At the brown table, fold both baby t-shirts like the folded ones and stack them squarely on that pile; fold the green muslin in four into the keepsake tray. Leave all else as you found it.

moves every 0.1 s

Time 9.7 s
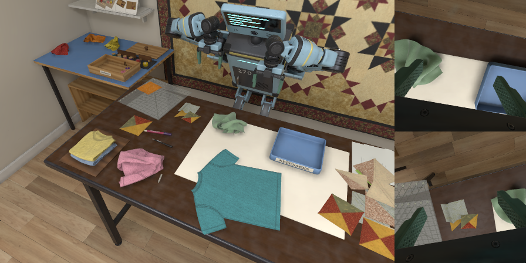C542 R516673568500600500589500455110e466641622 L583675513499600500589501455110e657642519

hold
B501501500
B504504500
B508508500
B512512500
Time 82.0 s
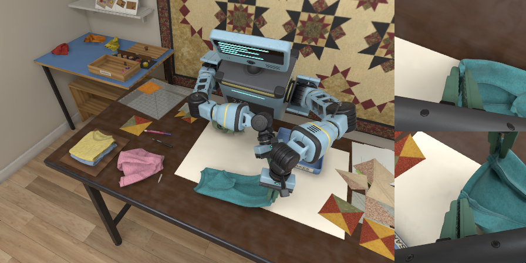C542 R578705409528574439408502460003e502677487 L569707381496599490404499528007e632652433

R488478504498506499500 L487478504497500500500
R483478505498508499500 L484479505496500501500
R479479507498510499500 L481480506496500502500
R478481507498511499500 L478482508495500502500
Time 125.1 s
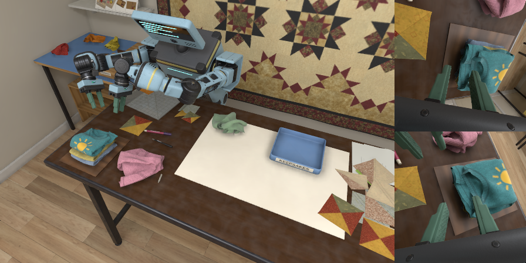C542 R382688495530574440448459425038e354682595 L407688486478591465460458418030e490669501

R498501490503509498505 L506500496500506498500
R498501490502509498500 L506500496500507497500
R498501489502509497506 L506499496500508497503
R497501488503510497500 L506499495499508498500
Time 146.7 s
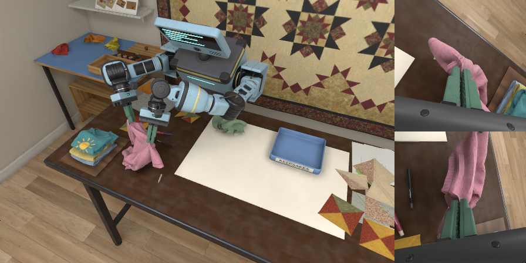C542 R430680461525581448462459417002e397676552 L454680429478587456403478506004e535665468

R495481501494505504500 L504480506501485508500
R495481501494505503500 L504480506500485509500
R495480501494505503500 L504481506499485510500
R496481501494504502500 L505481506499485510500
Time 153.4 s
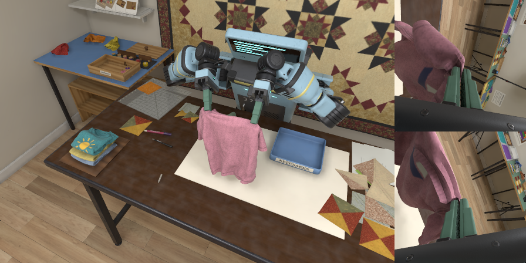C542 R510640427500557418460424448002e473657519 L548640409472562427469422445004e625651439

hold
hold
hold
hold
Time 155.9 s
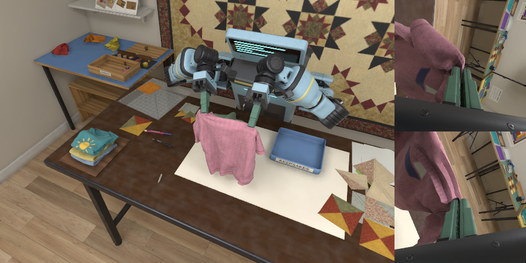C542 R507639422496552415462420453002e474658518 L544639404468559426469419449004e624652439

R489498485496501504500 L489499484496503502500
R488498484495501504500 L488499483497503502500
R488498483495502505500 L487499482496503502500
R488499482495502505500 L487499481495503502500
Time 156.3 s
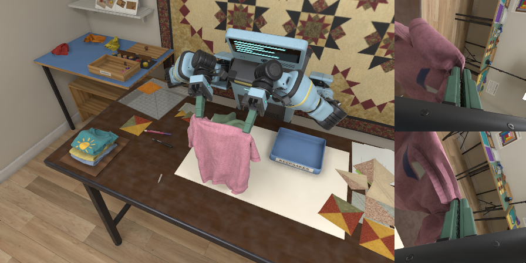C542 R502639415492546412467415459002e475659516 L539639396463554424469416455004e623653439

R488499481495501504500 L488500480495503502500
R488500480496500504500 L487500480495503501500
R487500479496500505500 L487501479495502500500
R486500476495500505500 L486502476494502500500
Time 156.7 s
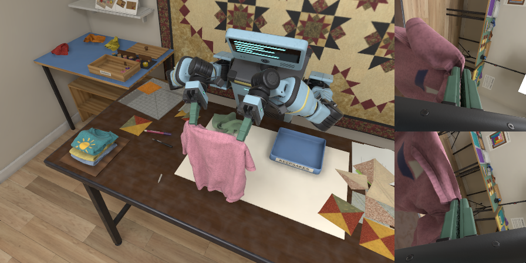C542 R497638405488540409472411464002e477660514 L534639387459548422468413463004e620655439

R486502474495500505500 L485503473494502500500
R485504473496500505500 L484505473494501500500
R486506474496500505500 L485507474494501500500
R488508478497500506500 L488508479494502499500
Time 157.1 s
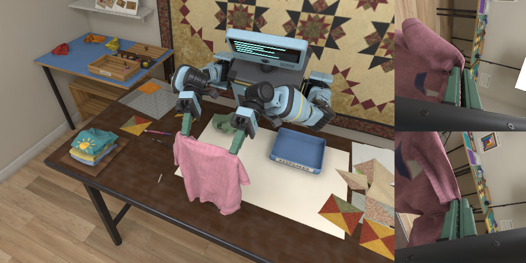C542 R491640394486533407479407470002e482661509 L527641375458541419467410471004e614657441

R492510484498499507500 L492510485495502497500
R496514493500498507500 L496515494496503495500
R499521501502497507500 L500521500496503494500
R502526505503497508500 L503526504497503492500
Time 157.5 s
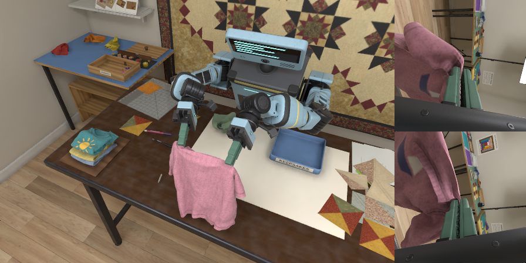C542 R489647390485531406490405470002e482664508 L525648371457539418460411479004e613660440

R504529506504497508500 L504528507498504491500
R505526509505497507500 L506525510500504491500
R506522512506497506500 L508522512501504491500
R508519516507497506500 L510519516501503492500
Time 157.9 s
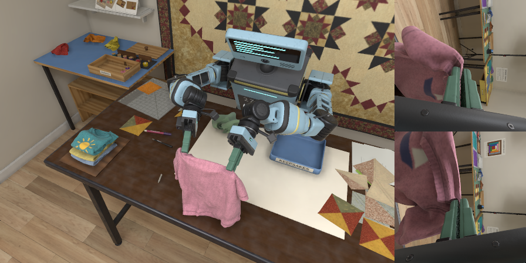C542 R491658394486536408502407464002e477669511 L528659375458544421446418482004e619665437

R509518518509498506500 L511517519502503492500
R511517520510498506500 L512516521503503491500e513499496
R512515522509498505500 L513515522504503492500
R512516523509498505500 L513514522504503492500
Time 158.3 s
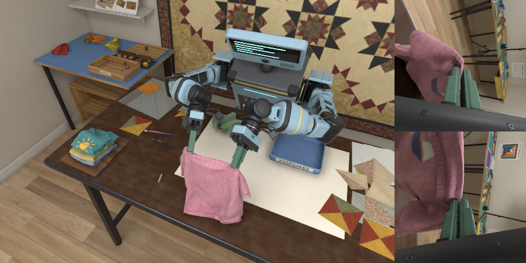C542 R496666403485546412512413452002e473669515 L533666384461552425436425481004e625666435

R511515522509499504500 L512515521504503492500
R511515520509499503500 L512514520505502493500
R510514519508498502500 L511514519505502494500
R509514518507498502500 L511513518504502495500
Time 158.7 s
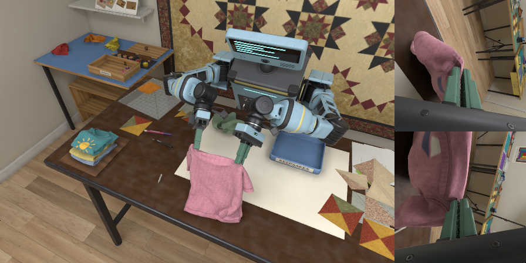C542 R500672412485556418518420442002e471669518 L537673394463561430428434479004e629667434

R509514518507498502500 L511512518504502495500
R509513517507499501500 L510512518504502495500
R509511517507499501500 L510511517504502495500
R508511516506499501500 L509511516504502495500
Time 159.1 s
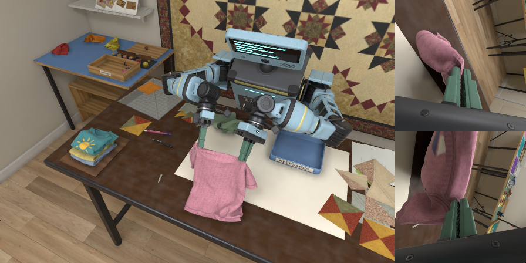C542 R504678420485563424521427435002e469669520 L542678402466568435423440478004e632669433

R508510515506499500500 L509510515504502496500
R507510515505499500500 L508509514504501496500
R507509514505499500500 L508508514503501496500
R507509513505499500500 L508508514503501497500e506499499
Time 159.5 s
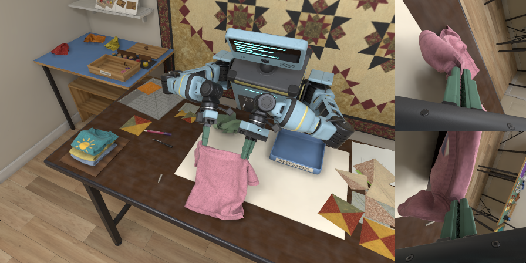C542 R508682427487569429523432430002e468670521 L545682409468573440419446477004e633670432

R507507512504499500500 L508507512503500498500
R506507511504499500500 L507506510503500498500
R504506510504500500500 L505506509503501497500
R502504506 L503503505
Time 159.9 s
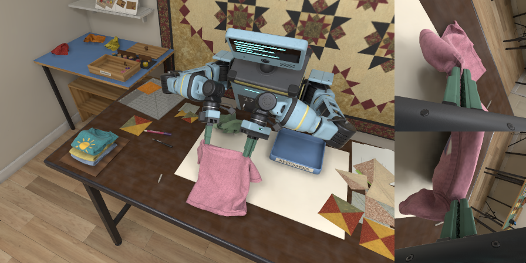C542 R510685431488573433523436427002e467670522 L548685413470577443417449475004e635670432

R501501502501500500500
R500500500
hold
hold
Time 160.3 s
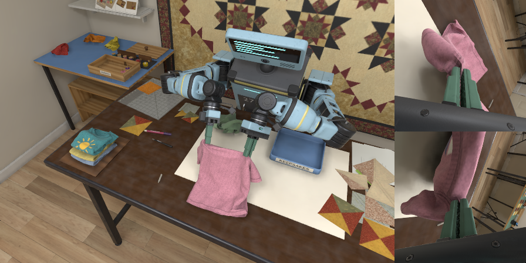C542 R510686432488574433523437426002e467670522 L548686414471577444417450475004e635670432

hold
hold
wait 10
R501503504502500500500 L503503504501500499500
R503506507504499500500 L505506507503501498500
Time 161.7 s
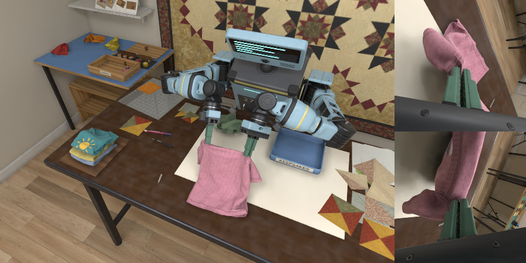C542 R511687433488575435524438425002e467670522 L549687415471578445417451474004e635670432

R505508509505499500500 L506507509504501497500
R506509510506499500500 L506508510504501496500
R506510511506499500500 L507510511504501496500
R507511511506500500500 L508511511504501497500
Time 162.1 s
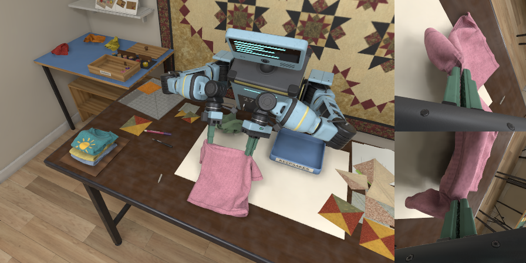C542 R513691438489580441525444421002e467670522 L551690420474583450414457473004e636671432

R508512512506500501500 L509511512505501497500
R508512513506500501500 L509511512505500496500e507497499
R508513514506500500500e501499499 L509513513504500497500e508491500
R509513514506500500500 L510513514504500497500
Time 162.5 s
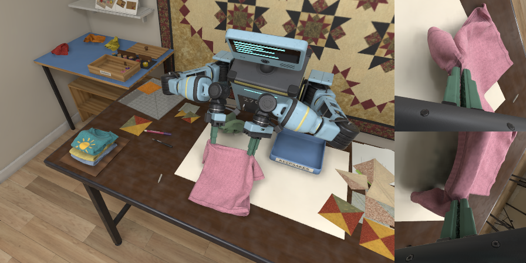C542 R517696443489585448525452416002e468671521 L555696425477587456412462471004e638671432

R510514513506501500500 L511513514504500498500
R511517512506502500500 L512516513504500498500
R512516512505502501500 L513515512504499498500
R512516513505502501500 L513515512504498498500
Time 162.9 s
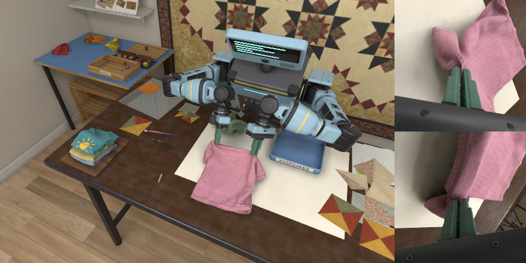C542 R522703449487588455524459412002e469672519 L560702431480590461412466467004e641674431

R511515514504502500500 L513515513504498498500e511499499
R511515513504502499500 L512515514504499499500e511494500
R511515513503502498500 L512514514503498499500e508498500
R510515513503503497500 L512514513503496499500
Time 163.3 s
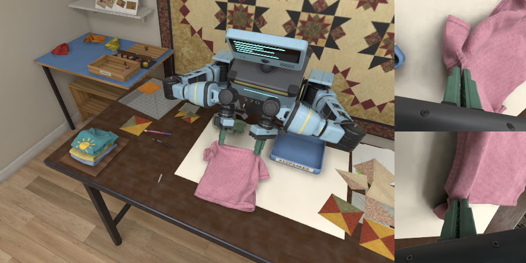C542 R527710455488591460520463409002e470674518 L565709438482592466413469463004e645674431

R509514514502505497500 L511514513504495500500
R509514514502506496500 L511513513504495500500
R509513513502506496500 L510512513504494500500
R508512513502506497500 L509511513504494500500
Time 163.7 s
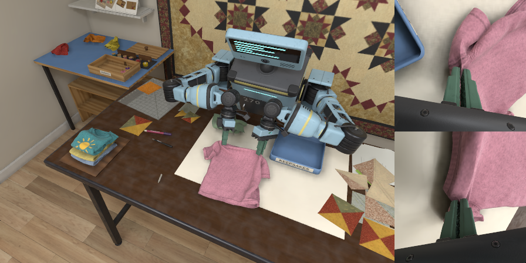C542 R531716461490593464510465407002e470678517 L569715444484594470416471453004e647677431

R507511513502506497500 L508511513503494501500
R507510512501506497500 L508510513503494501500
R506509511501507497500 L507509512503494501500
R505508511501507497500 L506508511503493501500
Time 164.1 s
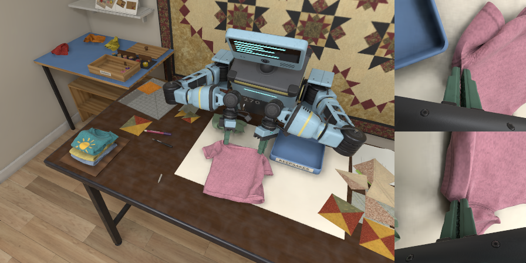C542 R534720467491594466499466406002e470681517 L572719449485595472422471445004e648680431

R505507510501506497500 L506507509502494500500
R504506508501505498500 L505505508502495500500
R502503505501503499500 L503503505
R501501502 L502501502500499500500
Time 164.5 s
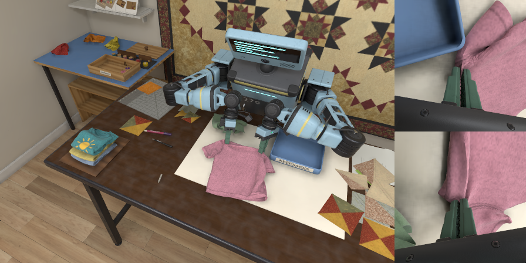C542 R536722470492594468493467406002e470683517 L574721452486595473426472439004e648682431

L501500500
hold
hold
R498500501500500500520 L499500500500500500518
R497500501500500500522 L498500501500500500520
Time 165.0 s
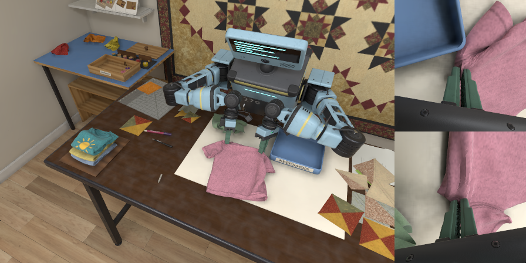C542 R535722470492594468493467406011e470683517 L574721452486595473426472439011e648682431

R498500501 L498500502
R501501502 L500500502501500500500
R503501506501502499500 L503500505502498499500
R505501509503503497500 L505501509504497499500
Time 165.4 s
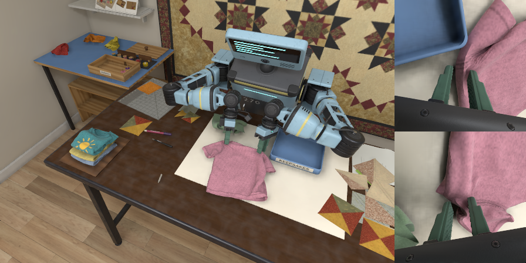C542 R535722471492595469491468406024e470683518 L574721453487596474427473438024e647682431

R506500511504504496500 L506500511504496499500
R506499511504504497500 L506499511504495499500e499497500
R506495510503504498500 L506495511504496499500e500491500
R505491508502504498500e500491499 L505491509503496499503e501485500
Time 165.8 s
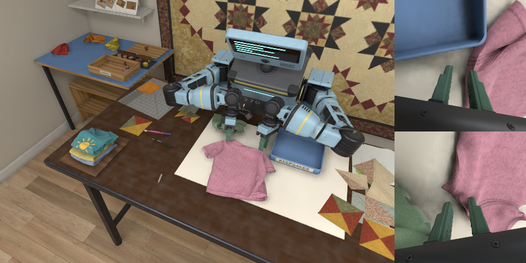C542 R538721476495597475484474405024e470683517 L576720458489597480430478432024e647680431

R503485505501504497500e499481501 L502484504503496500500e503478502
R500479502502505497506e499475503 L500479501503496500504e502473502
R498474497501505498500e501477501 L498475497502496500500e501473502
R497471493500504499500e502481500 L496472492501495500500e504470504
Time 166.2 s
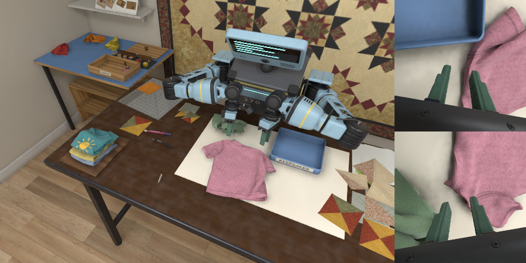C542 R538713477497597477477476406030e470674518 L577711459490598483435481426030e648669431

R495469490500504499500e502479501 L495470489500495500500e502469506
R494470489500504499500e502472505 L494471488500496501500e504470507
R496482493e501479505 L495482493e503481505
R498494498500501500503 L499494498500499500503
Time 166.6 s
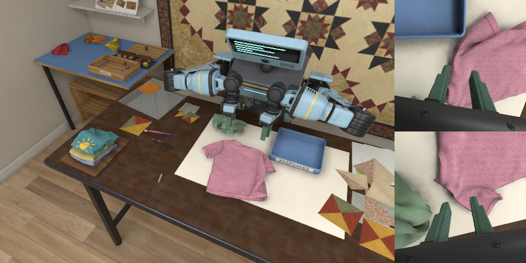C542 R536701473497597477472477407030e471664519 L574700455490598482440480423030e649658434

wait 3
L500500500
hold
hold
B500502500
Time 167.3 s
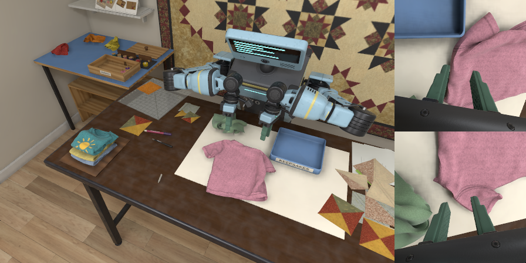C542 R536701473496597477471477407033e471664519 L574700455491598482440480422033e649658434

B501508500
B502516500
B503524499
B504528499
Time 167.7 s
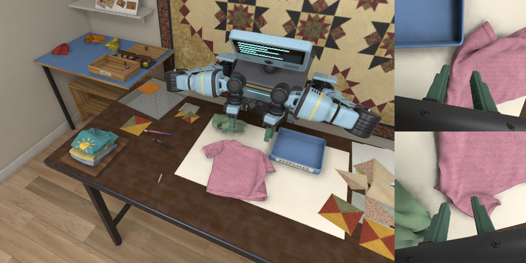C542 R541701469497597477471477407033e476664516 L579700451491598482440480422033e654658431

B504529499
B503527499
B502521500
B501513500
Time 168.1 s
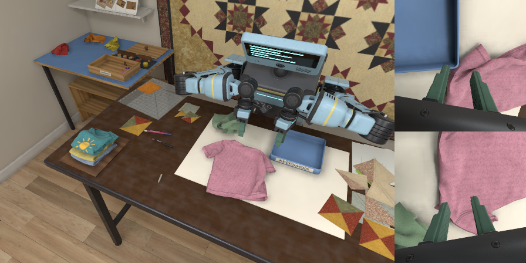C542 R551701462496597477471477407033e486664509 L590700444491598483440480423033e664658424

hold
hold
hold
hold
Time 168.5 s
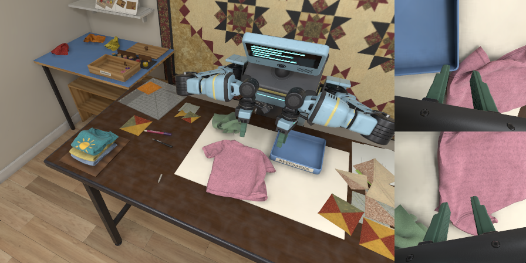C542 R551701462496597477471477407033e487664509 L590700444491598482440480423033e665658423

hold
hold
hold
hold
R500500500500502499500 L499500497500502499500
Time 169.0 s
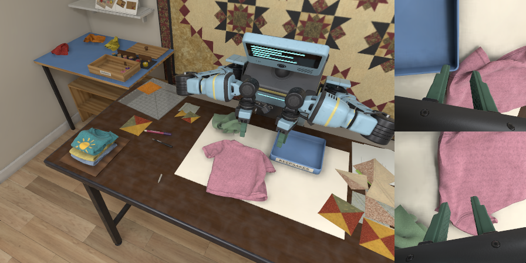C542 R552701462496597477471477407033e487664509 L590700444491598482440480423033e665658423

R500500499500505499500 L497500493500503499500
R500500499500506499500 L496500492500504499500
R500500499500506498500 L496500492500505499500
R500500499500507498500 L496499491500505499500
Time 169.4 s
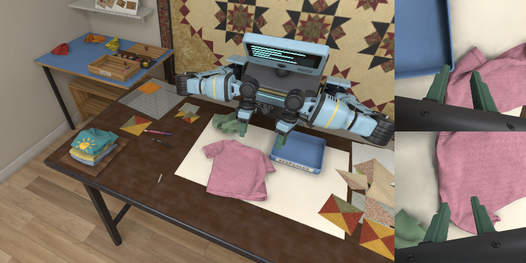C542 R552701462497597477463478410033e487664509 L589700441491598483435482426033e664658423

R500500499501507498500 L496499490500505498500
R500500499501507498500 L496499490500505498500
R500500499500508499500 L496500490500505499500
R501500498500508499500 L495500490500505499500
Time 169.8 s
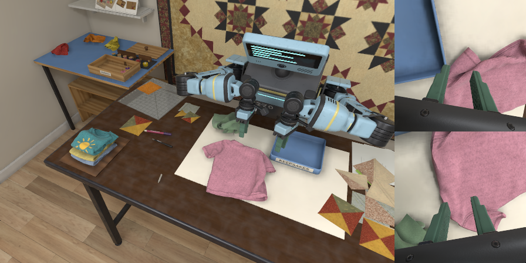C542 R552701461497598479452480415033e487664508 L587699436492598484429483432033e663659423

R502500498500508498500 L495499490501506498500
R501500498500509498500 L495499489501506498500
R501500498500510498500 L495500489500506499500
R501500498500510498500 L495500489500506499500
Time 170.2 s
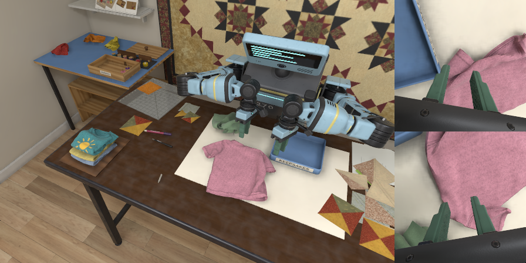C542 R552701460497598479440481422033e488663507 L585699431493599486423486438033e662660422

R502500498501509497500 L495500489500506498500
R502500498501510497500 L495500488500506498500
R501500497500510498500 L494500488500506499500
R502500497500510498500 L494499488501507499500
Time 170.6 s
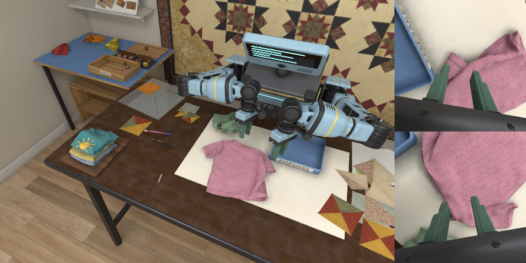C542 R553701459497598481428485432033e489663507 L583699426495599487417488446033e660661422

R503500497501511498500 L495499489501507498500
R503500497501512498500 L495500489500506498500
R502500497500511498500 L494501488500506499503
R502500496500511498500 L494500488500507499500
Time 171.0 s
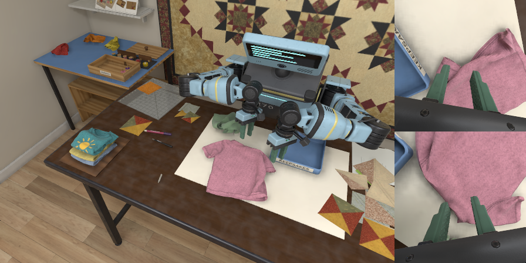C542 R554701458497598482417488445033e490663505 L581699421496599488411491455036e657662422

R503500496501512497500 L495500489500507499500
R504500496501512497500 L495500489500506498500
R504500496500512498500 L495500489501506498500
R503500496500513498500e504494498 L495500490501507499500
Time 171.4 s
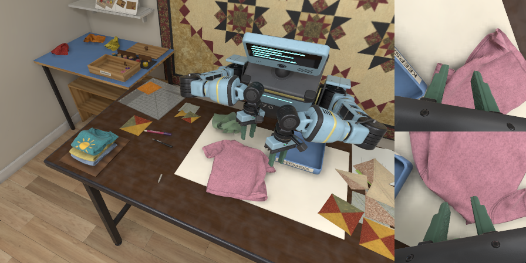C542 R556701456498599484408492462033e492663503 L578699416497599490407494464036e654662422

R503500495501513498500 L495500490500507499500
R504499495501513498500 L495500490500506499500
R504500496500512498500 L495500490500506499500
R504500495500513498500 L495500491500506499500
